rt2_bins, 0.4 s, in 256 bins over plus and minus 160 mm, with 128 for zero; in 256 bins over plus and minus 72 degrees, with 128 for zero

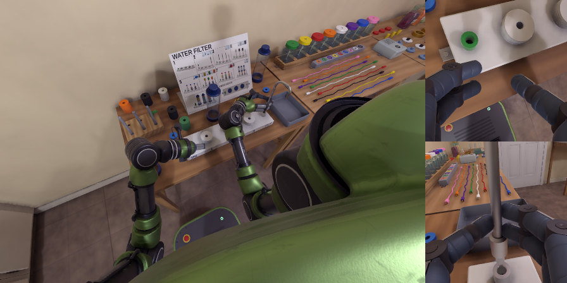R 458 -506 144, -14 -98 -14, -99 14 0, 5, tips 0 -10 145, 12 12 147, -12 12 147. L 396 -95 130, 36 -37 -85, -43 -88 20, 30, tips 0 24 145, 12 -23 147, -12 -23 147. Base. Camera 92 -31 695, 45 -23 -87, -45 -89 0

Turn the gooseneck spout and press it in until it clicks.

0 129 128 112 127 129 121 255 128 127 128 128 127 127 128 128 128 128 128 128 128 128 128 195 128 128 128 128 128 128 128 128 128 128 128 128
